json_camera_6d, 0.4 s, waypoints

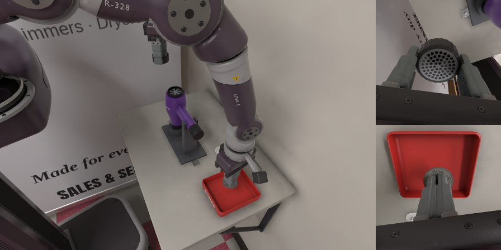R 122 153 631, 0 71 70, -82 40 -41, 3. L -98 -247 794, 0 71 70, -15 69 -71, 58. Base. Camera 631, 0 -71 -70
{"right": {"position": [0.122, 0.153, 0.631], "rotation": [0.575, 0.573, -0.584, -0.818, 0.403, -0.410], "gripper": 0.003}, "left": {"position": [-0.098, -0.247, 0.794], "rotation": [0.989, 0.107, -0.104, -0.149, 0.691, -0.707], "gripper": 0.058}, "base": [0.000, 0.000, 0.000]}

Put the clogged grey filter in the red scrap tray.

{"right": {"position": [0.122, 0.163, 0.642], "rotation": [0.576, 0.573, -0.584, -0.818, 0.403, -0.411], "gripper": 0.000}, "left": {"position": [-0.098, -0.247, 0.794], "rotation": [0.987, 0.116, -0.113, -0.162, 0.690, -0.706], "gripper": 0.048}, "base": [0.001, 0.000, 0.000]}
